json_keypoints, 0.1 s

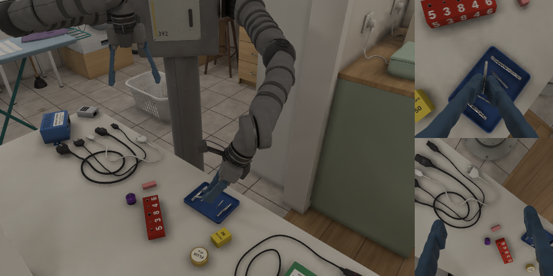R 400 -115 277, 0 0 -100, -4 100 0, 124. L 673 99 49, -9 -44 -89, -98 21 0, 3. Camera 1286 101 677, -82 0 -58, 2 100 -3
{"right": {"points": [399.6, -114.9, 397.4, 402.2, -186.8, 277.4, 397.0, -42.9, 277.4]}, "left": {"points": [684.5, 151.9, 156.0, 661.9, 101.4, 48.8, 684.7, 96.6, 48.8]}}

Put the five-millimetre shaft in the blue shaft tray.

{"right": {"points": [399.6, -114.8, 397.4, 402.2, -186.7, 277.4, 397.0, -42.8, 277.4]}, "left": {"points": [683.4, 152.1, 146.1, 662.6, 101.5, 38.8, 682.2, 97.3, 38.8]}}
